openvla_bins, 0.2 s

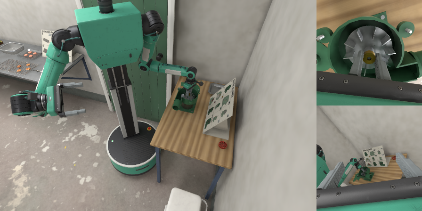R -317 -32 745, 95 -14 27, 23 91 -34, 110. L 252 -97 1493, 2 70 71, -72 50 -48, 24. Base. Camera 1151, -2 -70 -72

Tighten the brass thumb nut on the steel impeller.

128 128 128 128 128 128 255 128 128 128 128 128 128 1 128 128 128
